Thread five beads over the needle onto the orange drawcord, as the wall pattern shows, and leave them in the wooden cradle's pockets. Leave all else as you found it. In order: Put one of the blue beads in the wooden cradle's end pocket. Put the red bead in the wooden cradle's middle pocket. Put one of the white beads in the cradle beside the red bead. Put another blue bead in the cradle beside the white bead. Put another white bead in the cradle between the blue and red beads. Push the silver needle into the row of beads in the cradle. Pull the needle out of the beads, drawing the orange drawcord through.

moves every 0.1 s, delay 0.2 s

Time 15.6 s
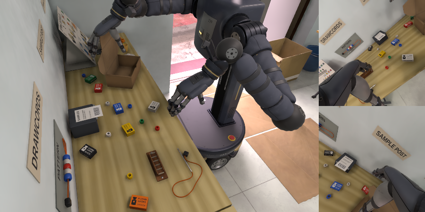C543 R451600434500600500404500470096t515488623i521606624m504606625r487607622l472604602e475584515 L524621380500600500596500529096t515512623i521394624m504394625r487393622l472396602e607623368

hold
Lm500502500
Li498500500m500519499r500511501l500502501
Li496500500m500544485r500542494l502524507
Li495500500m502555462r502564467l506554496
Lm502542456r503552448l507562468
Li498500500m502519468r502525456l504538454
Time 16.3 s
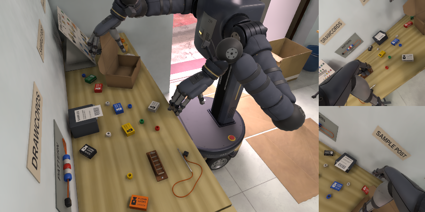C543 R451600434500600500404500470096t515488623i521606624m504606625r487607622l472604602e475584515 L524621380500600500596500529081t515512623i517394624m504438610r488436614l474422609e607623368

Ll502512462
Lm500501494r500500495l500500484
Lt500499500i500501500m500500496r500499495l501500494
Lt500491501i500509501
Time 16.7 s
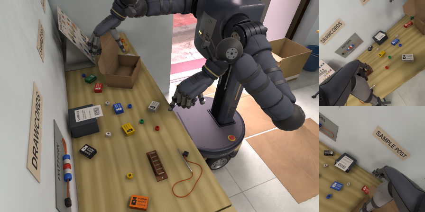C543 R451600434500600500404500470096t515488623i521606624m504606625r487607622l472604602e475584515 L524621380500600500596500529071t515512623i516395624m506457578r490461570l479461562e607623368

L499500501t500487501i500512501m500500498
L495502503502499501500t500485501i500515501
L489505506504497503500t500487500i500514500
L483508510506496504500t500487500i500513500
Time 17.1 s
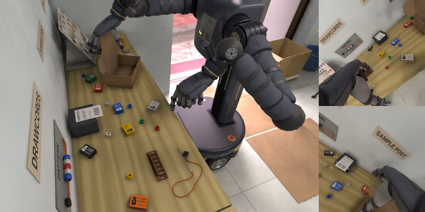C543 R451600434500600500404500470096t515488623i521606624m504606625r487607622l472604602e475584515 L524621380500600500596500529056t515502624i516405625m506457575r490460567l479461559e607622368

L478509514508495505500t500486500i500512500
L474510516509494506500t500487500i500512500
L472511517509493506500t500490500i500505500
L471511517510493506500t500498500i500505500
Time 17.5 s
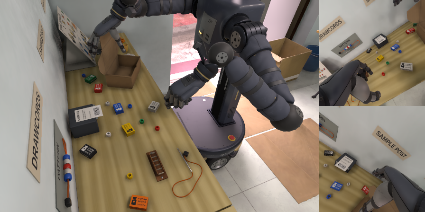C543 R451600434500600500404500470096t515488623i521606624m504606625r487607622l472604602e475584515 L516624385494599510593502536031t515486624i516422625m506457574r490460567l479461559e605622367

L471511518510493507500t500499500i499502500
L471511518510493507500t500498500i500504500
L471512517510493507500t501486497i501514497m500500498r500500497l500499498
L472513517510493507500t500496499i500505499m500499500r500500499l500499500
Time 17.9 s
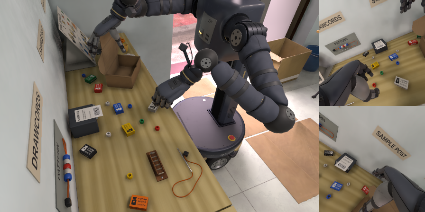C543 R451600434500600500404500470096t515488623i521606624m504606625r487607622l472604602e475584515 L503629393483596523589504546023t515480624i515427625m506457574r490460567l479461559e599624366

L472513518510494507500t499502500i499497500l500500501
L472514518510494506500r500500501
L473515517510493506500m500500501
L473516517510493507500t500501501
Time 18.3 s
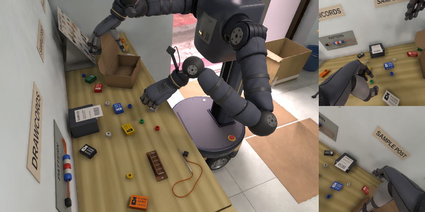C543 R451600434500600500404500470096t515488623i521606624m504606625r487607622l472604602e475584515 L490634401472589535583504555017t515476624i515431625m506456574r490460565l479461559e590633371

L474517517510493507500
L475518516509493506500
L476519515509493506500
L480518512508494505500
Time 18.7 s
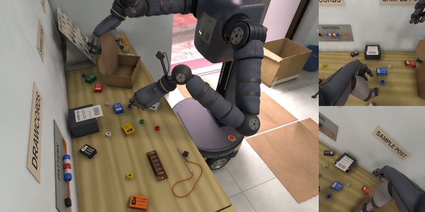C543 R451600434500600500404500470096t515488623i521606624m504606625r487607622l472604602e475584515 L477642410459579546576502565021t515478625i515428625m506456574r490460566l479461560e582647383

L487516509506496504500
L493511505504497503500
L497506502
L499503500
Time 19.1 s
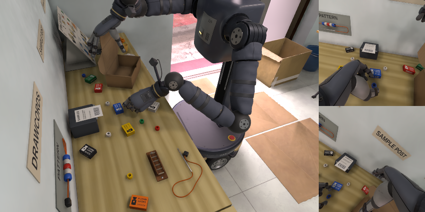C543 R451600434500600500404500470096t515488623i521606624m504606625r487607622l472604602e475584515 L470648414452572550572500570020t515478625i515428625m506456574r490460566l479461560e580653390

hold
hold
Lt500497500
L501504500t500493500i500503501
L501508500
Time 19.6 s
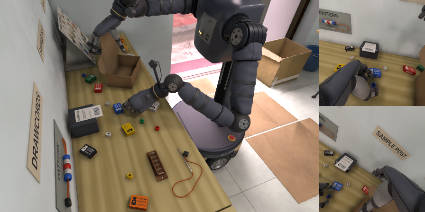C543 R451600434500600500404500470096t515488623i521606624m504606625r487607622l472604602e475584515 L470650414450571550571500570020t515477625i515428625m506456574r490460566l479461560e581654392

L500511500t500494499i500504500
L500511500t500495500i500507500
L500508500t500496500i500507500
L500504500t500497500i500506500
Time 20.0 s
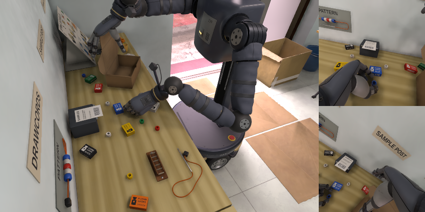C543 R451600434500600500404500470096t515488623i521606624m504606625r487607622l472604602e475584515 L470653414451571550571500570011t515470624i515431626m506456574r490460566l479461560e583655393

Lt499495500i500507500
Li501507500
Lt499497499i500505499
Lt500493497i502508497m500500498r500499498l500500498
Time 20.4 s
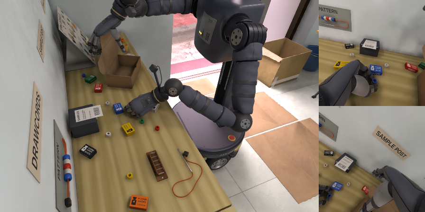C543 R452600434500600500404500470096t515488623i521606624m504606625r487607622l472604602e475584515 L470654414450571550571501570006t516468625i515437627m506456574r490460566l479461560e584655393

Lt500488495i502511495m500500497r500500497l501500497
Lt500488496
Li501511497m500500497r500500497l501499497
L500501500i501511497m500500497r500500497
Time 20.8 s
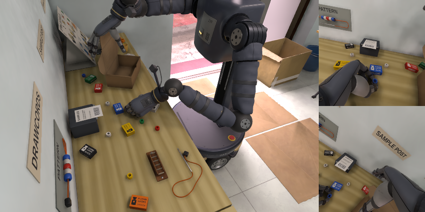C543 R451600434500600500404500470096t515488623i521606624m504606625r487607622l472604602e475584515 L470654414450571550571500570004t517467624i516440625m506456572r490460564l479461557e584656393

L500499500
L500493500t500488497m500500497r500500497l500500498
L500487498498500499500t500489497i502509497m500500497l500500498
L503484491495502497500t500493498i501506498m500500497r500499497l500500498
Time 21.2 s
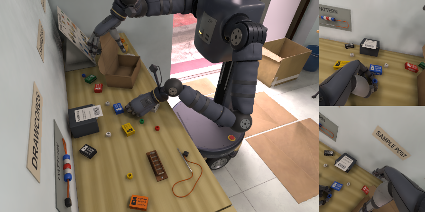C543 R451600434500600500404500470096t515488623i521606624m504606625r487607622l472604602e475584515 L470654414451571550571500570004t516467624i515440626m506456569r490460561l479460555e584656393

L507485483491503494500t500494499i501505499m500500497r500499499l500499499
L509487477488503492500m500500499r500498500
L510490475486504491500l500500501
L510492474485505490500m500500501r500499501
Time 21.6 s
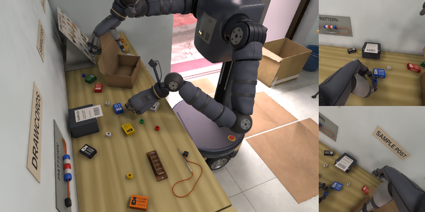C543 R451600434500600500404500470096t515488623i521606624m504606625r487607622l472604602e475584515 L472648409456578544573503568005t516467625i516439626m506456566r490459558l478459553e581652388

L510494474485505489500
L510495474485504490500
L510495474485504490500
L510496474485504490500
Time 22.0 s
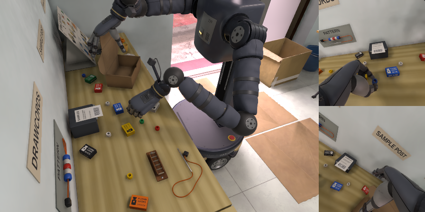C543 R451600434500600500404500470096t515488623i521606624m504606625r487607622l472604602e475584515 L477645395473593525579507561005t516467625i516439626m506456566r490458559l478460554e579640376

L510496474485505490500
L510497475485505490500
L510497475484504490500
L510498475484504490500
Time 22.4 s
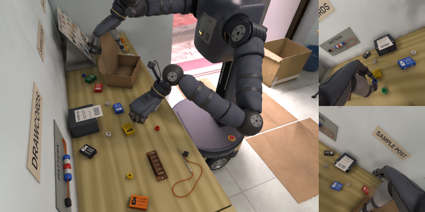C543 R451600434500600500404500470096t515488623i521606624m504606625r487607622l472604602e475584515 L482644385486599507583508555005t516467625i516439626m506456566r490458559l478460554e578633371

L510498474485504490500
L510499474485504490500
L510500474485505490500
L510500475485505490500
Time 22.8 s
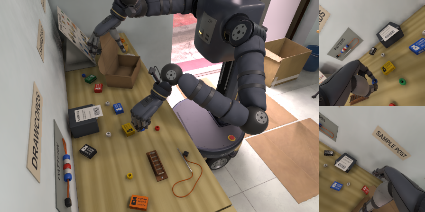C543 R451600434500600500404500470096t515488623i521606624m504606625r487607622l472604602e475584515 L487643373501599484587507548005t516467625i516439626m506456566r490458559l478460554e579626367

L510501475485504490500
L510503476485504490500
L510504477486504491500t501494498m500500501
L508506481488503493500
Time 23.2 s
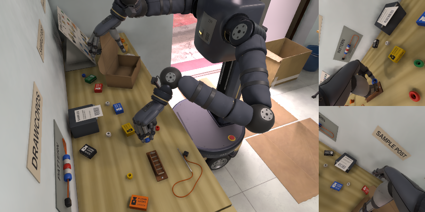C543 R451600434500600500404500470096t515488623i521606624m504606625r487607622l472604602e475584515 L492644359514590459592503540005t516467625i516439626m506456566r490458559l478460554e581620364

L505507488491503494500
L502505494495502496500
L501503498
L500501500499500500500
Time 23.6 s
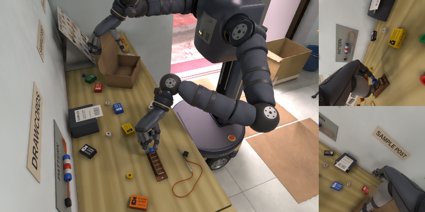C543 R451600434500600500404500470096t515488623i521606624m504606625r487607622l472604602e475584515 L494646353520583447593500535004t516467624i516439626m506456567r490458559l478460554e583619363

hold
hold
hold
L502502501
L504505501
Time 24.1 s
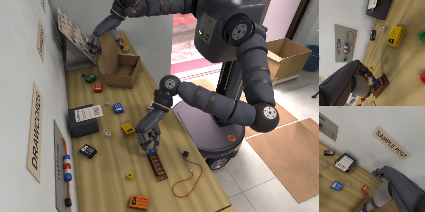C543 R451600434500600500404500470096t515488623i521606624m504606625r487607622l472604602e475584515 L494646353520582446594500535004t516467624i516439626m506456567r490458559l478460554e583619363

L504506500
L502506500
hold
L500502501
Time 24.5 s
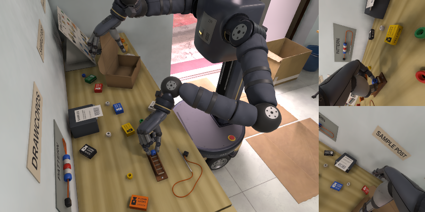C543 R451600434500600500404500470096t515488623i521606624m504606625r487607622l472604602e475584515 L496649353520582446594500535004t516467624i516439626m506456567r490458559l478460554e585619363

L500502500
L501503499
hold
Lt502493498i501508497
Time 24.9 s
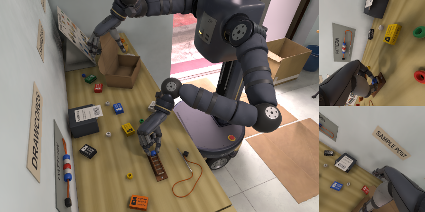C543 R451600434500600500404500470096t515488623i521606624m504606625r487607622l472604602e475584515 L496649353520582446594500535005t516467624i516439626m506456567r490458559l478460554e585619363

Lt502492498i501509497m500500499
Lt502491498i501509497m500500498r500500499l500499499
Lt501493498i501507498
Lt500498499i500502499m500500501l500500499
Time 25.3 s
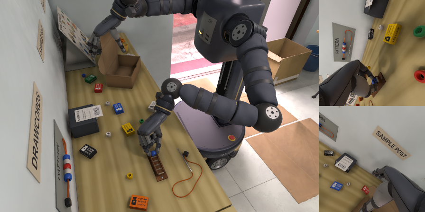C543 R451600434500600500404500470096t515488623i521606624m504606625r487607622l472604602e475584515 L496649353520582446594500535004t516467624i515439626m506456567r490458559l478460554e585619363

Lt500501500i500499500r500500501l500501501
Lt500502500i500498500r500500501
Lt500503500i500497500
Lt501504500i500495500
Lt500510500i500489500m500500502r500500502l501500502
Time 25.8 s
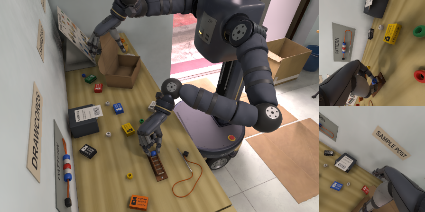C543 R451600434500600500404500470096t515488623i521606624m504606625r487607622l472604602e475584515 L496649353520582446594500535007t516468624i515438626m506456567r490458559l478460554e585619363

Lt499508500i499488500r500500503l501501503
Li500492500m500500502r499500503l501502503
Li500499500m500501505l501501503
L500499500i500502500r500500502l500500502
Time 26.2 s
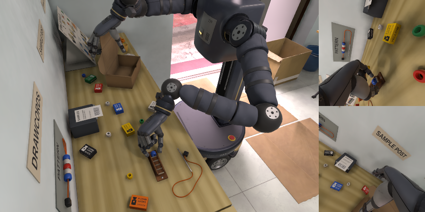C543 R451600434500600500404500470096t515488623i521606624m504606625r487607622l472604602e475584515 L496650353520582446594500535020t516477625i515428625m506456569r490458561l479460556e585619363

L500497500i500503500r500500502
L500493501l500500501
L500487505499501500500r500501501l500500501
L501482511498502500500m500500501r500501501
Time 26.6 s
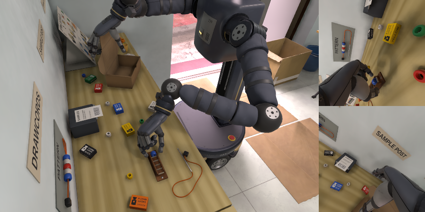C543 R451600434500600500404500470096t515488623i521606624m504606625r487607622l472604602e475584515 L496649353520582446594500535021t515479624i515428625m507457573r490458564l479461559e585619363

L502485524497503499500
L503492537496505499500r500501501
L503499543495507498500
L503503544494507498500e485511506
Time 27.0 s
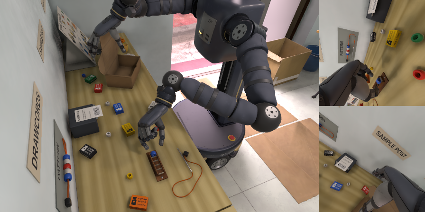C543 R451600434500600500404500470096t515488623i521606624m504606625r487607622l472604602e475584515 L497643360519580443595501532021t515479624i515428625m507457574r490459565l478461559e582620363

L503506543494507498500e484513507
L503508539494507498500
L503511530495506498500
L502512520497505499500
